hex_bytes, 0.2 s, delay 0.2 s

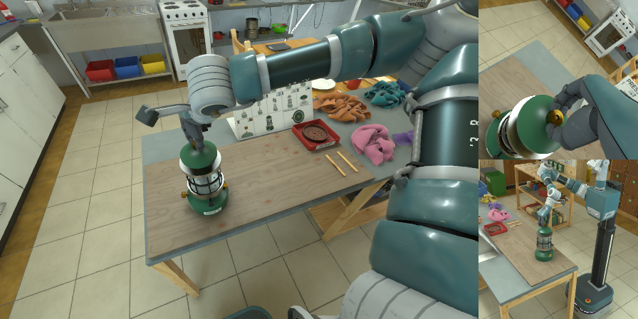R -111 339 361, 0 100 1, -52 -1 86, 17, tips 16 30 124, 23 62 124, 6 62 124, -9 40 60, -21 39 54. Base. Head -20 48. Camera 621, 0 74 67, 100 0 0

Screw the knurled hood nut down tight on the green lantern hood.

8117FD8027FC80CD82FAD8008008008008008008008008007FA80A7F47FB80F7F0800800800800800
